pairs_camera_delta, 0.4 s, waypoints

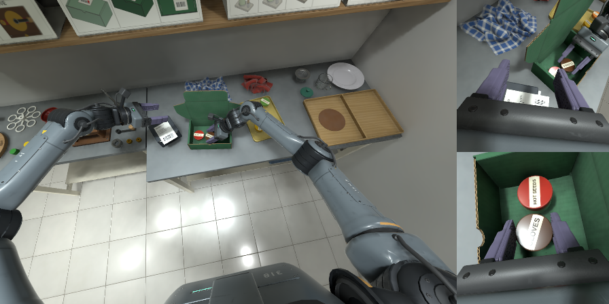R -100 -84 805, -67 28 69, -2 -93 36, 54. L -295 -170 658, 65 -27 71, 62 73 -29, 70. Base. Camera 756, 0 -36 -93

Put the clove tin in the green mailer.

R: rotation rx=-0.1 ry=+0.0 rz=+0.0 grip=+17
